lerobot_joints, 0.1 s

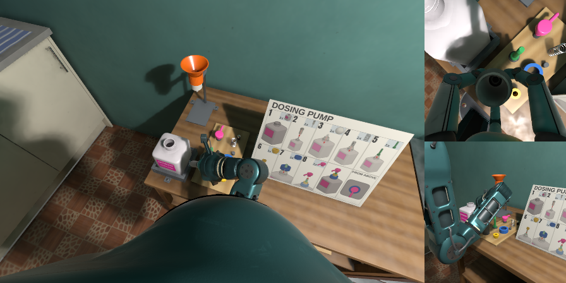R joints 15 -5 129 65 -106 94, 395 76 94, 38 31 -87, 11 -95 -29, 37, tips 0 -27 152, 22 13 152, -24 14 151. Torso joints 627. Base. Head 8 58. Camera 98 10 747, 52 7 -85, 14 -99 0
{"j1.pos": 14.9, "j2.pos": -4.7, "j3.pos": 128.6, "j4.pos": 65.5, "j5.pos": -105.8, "j6.pos": 93.6, "grip.pos": 25, "thumb_x.pos": 0.0, "thumb_y.pos": -26.8, "thumb_z.pos": 152.3, "index_x.pos": 21.9, "index_y.pos": 12.7, "index_z.pos": 152.2, "middle_x.pos": -24.5, "middle_y.pos": 14.1, "middle_z.pos": 151.3, "t1.pos": 626.8, "forward.pos": 0.0, "left.pos": 0.0, "turn_left.pos": 0.0, "pan.pos": 8.1, "tilt.pos": 58.1}

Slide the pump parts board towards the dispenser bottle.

{"j1.pos": 15.3, "j2.pos": -6.2, "j3.pos": 129.7, "j4.pos": 66.0, "j5.pos": -105.2, "j6.pos": 93.0, "grip.pos": 14, "thumb_x.pos": 0.0, "thumb_y.pos": -9.2, "thumb_z.pos": 144.8, "index_x.pos": 1.9, "index_y.pos": -3.8, "index_z.pos": 139.2, "middle_x.pos": -6.4, "middle_y.pos": 2.1, "middle_z.pos": 143.6, "t1.pos": 626.8, "forward.pos": 0.1, "left.pos": 0.0, "turn_left.pos": 0.0, "pan.pos": 8.1, "tilt.pos": 58.0}
